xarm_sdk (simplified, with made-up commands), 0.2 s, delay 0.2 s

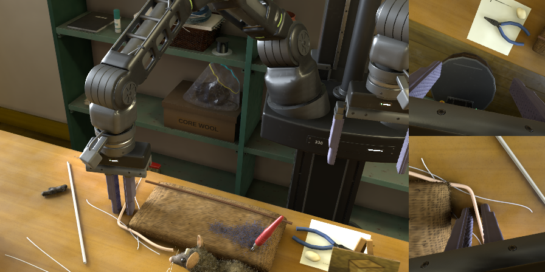R 545 -461 912, 0 0 -100, 5 -100 0, 16. L 462 -22 1041, 0 0 -100, 0 -100 0, 110. Camera 1168 -187 1526, -82 -15 -56, -20 98 3
right.set_servo_cartesian([544.8, -461.4, 912.1, -179.8, 0.1, 3.1])
right.set_gripper_position(126)
left.set_servo_cartesian([462.2, -22.3, 1041.1, -179.9, 0.0, 0.0])
left.set_gripper_position(850)

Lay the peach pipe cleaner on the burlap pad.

right.set_servo_cartesian([544.0, -461.2, 911.8, -179.8, 0.1, 3.1])
right.set_gripper_position(3)
left.set_servo_cartesian([462.1, -22.1, 1041.1, -180.0, 0.0, 0.0])
